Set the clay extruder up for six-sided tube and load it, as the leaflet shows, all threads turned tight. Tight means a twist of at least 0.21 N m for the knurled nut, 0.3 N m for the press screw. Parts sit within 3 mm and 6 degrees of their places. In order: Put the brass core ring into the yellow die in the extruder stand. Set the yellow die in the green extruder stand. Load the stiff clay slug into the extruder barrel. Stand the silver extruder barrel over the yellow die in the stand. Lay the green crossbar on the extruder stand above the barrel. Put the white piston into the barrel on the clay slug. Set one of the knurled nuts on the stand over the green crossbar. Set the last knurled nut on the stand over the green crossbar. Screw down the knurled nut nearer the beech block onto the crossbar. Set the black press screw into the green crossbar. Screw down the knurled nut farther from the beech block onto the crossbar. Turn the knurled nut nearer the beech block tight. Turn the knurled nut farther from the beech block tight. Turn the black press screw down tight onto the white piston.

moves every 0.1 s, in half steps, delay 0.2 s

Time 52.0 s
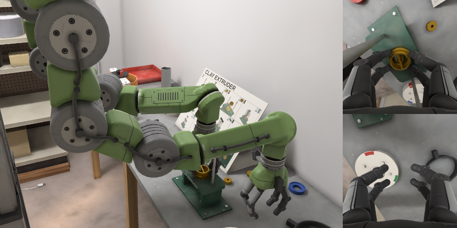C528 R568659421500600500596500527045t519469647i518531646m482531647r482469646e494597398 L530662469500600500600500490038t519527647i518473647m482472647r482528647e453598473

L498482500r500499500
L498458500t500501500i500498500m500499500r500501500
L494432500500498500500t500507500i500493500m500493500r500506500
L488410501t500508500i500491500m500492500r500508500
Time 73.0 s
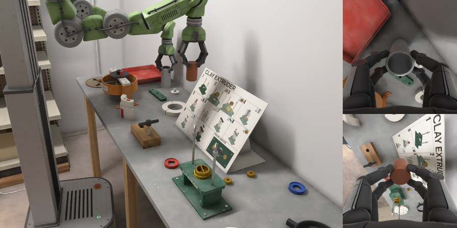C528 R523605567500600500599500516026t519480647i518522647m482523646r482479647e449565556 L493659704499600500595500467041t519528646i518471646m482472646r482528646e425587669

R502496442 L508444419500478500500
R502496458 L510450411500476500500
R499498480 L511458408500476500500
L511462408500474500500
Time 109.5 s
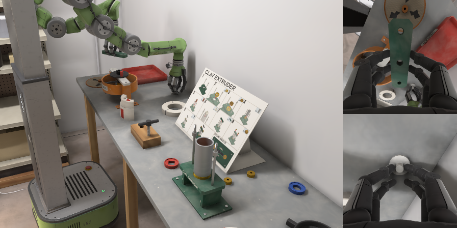C528 R510682677500600500568500574015t519484646i518515647m482516647r482485647e449604632 L420635696499600500546500589034t518525646i518475647m482475646r482525646e349599679

Rm500495500r500506500
R498496499i500500499m500495500r500506500
R498488499m500495500e502488501 L498488499e502490500
R498474499t500502499i500498499m500497499r500503498e502472501 L498472499e502474500
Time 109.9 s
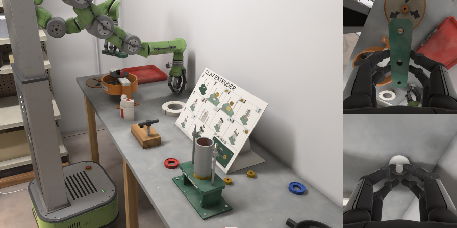C528 R510682677500600500568500574015t519484647i518515647m482510647r482492647e449605632 L420635696499600500546500589034t518525646i518475647m482475646r482525646e349599679

R498462499t500507498i500491497m500491496r500510495e502460501 L498460499e502464501
R498462499t500511496i500485494m500486492r500516491e502460501 L498462499e502464501
R498474499t500511496i500485494m500484492r500517491e502472501 L498474499e502476501
Rt500500502i500502503m500497500r500501500 Le502492500
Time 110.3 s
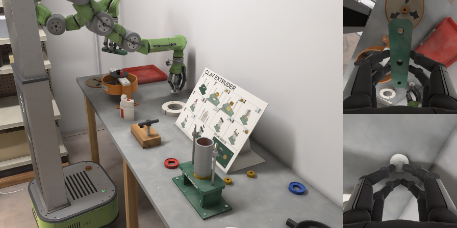C528 R510677677500600500568500574011t519486646i518512645m482507647r482495647e449600632 L420630696499600500546500589034t518525646i518475647m482475646r482525646e349594679

Rt500499503i500503504
Rt500500502i500502503
Rt500504500i500497501
Rt500505500
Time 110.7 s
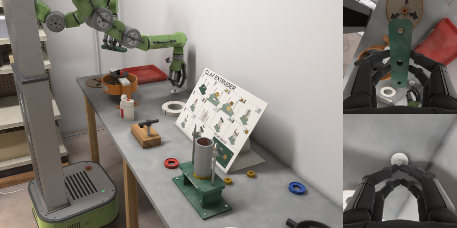C528 R509674677500600500568500574001t519491646i518507646m482507647r482494647e449597632 L420628696500600500546500589034t518525646i518475647m482475646r482525646e349591679

Rt500503500i500498500m500498499r500501499
Rt500496501i500504500m500503500r500496500
Rt500489500i500511500m500511500r500489500
Rt500486499i500514499m500514499r500486499
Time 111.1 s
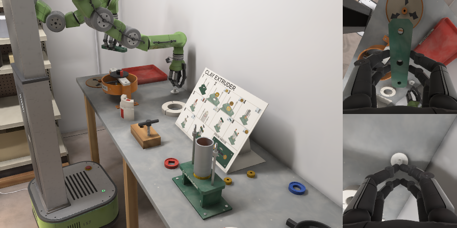C528 R509674677500600500568500574000t519493647i518507647m482507647r482494647e449597632 L420628696500600500546500589034t518525646i518475647m482475646r482525646e349591679

Rt500489499
hold
Ri500503500m500503500
hold
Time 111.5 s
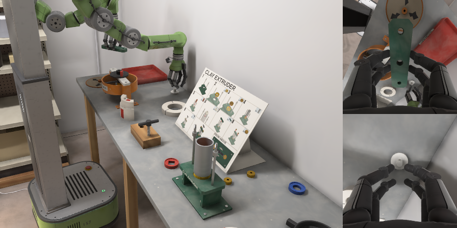C528 R510674677500600500568500574022t519480646i518519646m482518646r482482646e449597632 L420628696499600500546500589034t518525646i518475647m482475646r482525646e349591679

R498506499
R497524497
R499536496
R500532498
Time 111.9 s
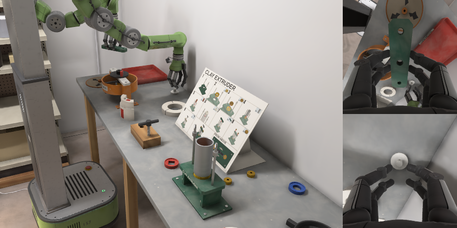C528 R509675677500600500568500574027t519478646i518521646m482521646r482479646e449597632 L420628696499600500546500589034t518525646i518475647m482475646r482525646e349591679

R498522499
R498510499
hold
hold
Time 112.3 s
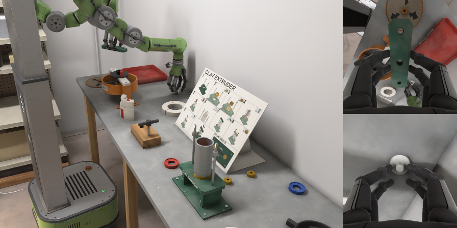C528 R509682677500600500568500574027t519478646i518521646m482521646r482479646e451596633 L420628696499600500546500589034t518525646i518475647m482475646r482525646e349591679

Rt500504500i500496500m500496500r500504500
hold
Rt500504500i500496500m500495500r500504500
Rt500504500i500496500m500495500r500504500
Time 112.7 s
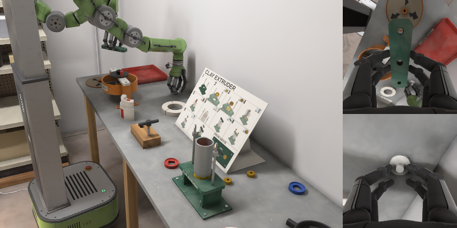C528 R509682677500600500568500574026t519479646i518521646m482521646r482479646e451596633 L420627696499600500546500589034t518525646i518475647m482475646r482525646e349591679

Rt500504500i500496500m500495500r500504500
Rt500504500i500496500m500495500r500504500
Rt500504500i500495500m500495500r500504500
Rt500499500i500501500m500495500r500504500
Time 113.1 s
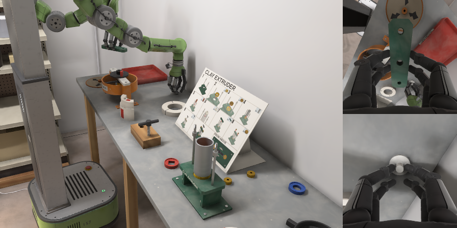C528 R509682677500600500568500574015t519485646i518516646m482515646r482484646e451596633 L420628696499600500546500589034t518525646i518475647m482475646r482525646e349591679

Rt500499500m500495500r500504500
Ri500500499m500495500r500504500
Rm500495500r500505500
hold
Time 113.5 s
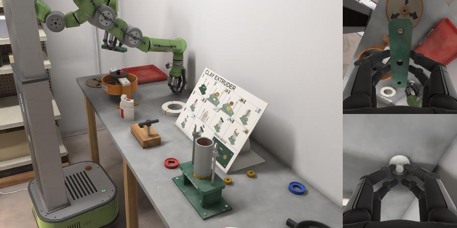C528 R509682677500600500568500574015t519485647i518516647m482509647r482489646e451596633 L420628696499600500546500589034t518525646i518475647m482475646r482525646e349591679

Rr500505500
Rt500507498i500492497m500491496r500508496
Rt500515494i500481492m500480489r500519490
Rt500521490i500472486m500471482r500527483
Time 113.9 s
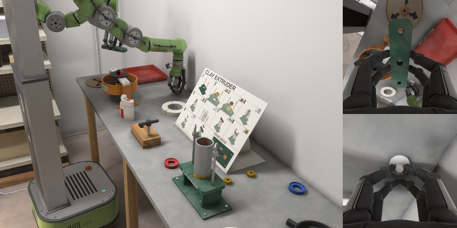C528 R509682677500600500568500574015t519485647i518515646m482506647r482493647e451596633 L420628696499600500546500589034t518525646i518475647m482475646r482525646e349591679

Ri500472485m500472482
Ri500472486r500527484
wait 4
R498494499
R498490499
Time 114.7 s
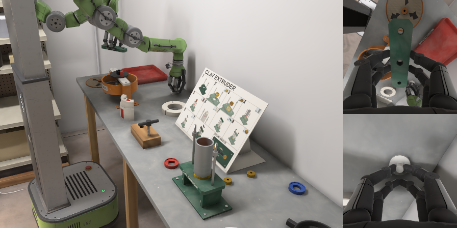C528 R509682677500600500568500574010t519488646i518513646m482504646r482494646e451596633 L420628696499600500546500589034t518525646i518475647m482475646r482525646e349591679

R498486499
R498482499
R498474499 Li500534485m500532487r500468486
R500472498
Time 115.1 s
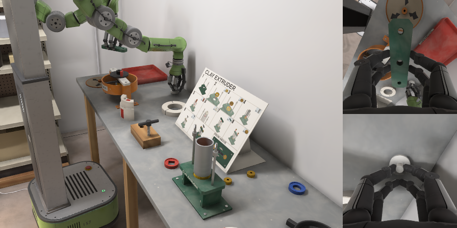C528 R509680677500600500568500574010t519488646i518513646m482504646r482494646e450596632 L420628696499600500546500589034t518525646i518475647m482475646r482525646e349591679

R498482499
R498492499
hold
hold
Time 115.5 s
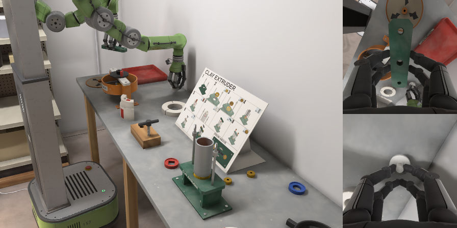C528 R509676677500600500568500574010t519488646i518513646m482504646r482494646e449597632 L420628696499600500546500589034t518525646i518475647m482475646r482525646e349591679

R489474505
R478448512
R469430516
R464418520
R460410523
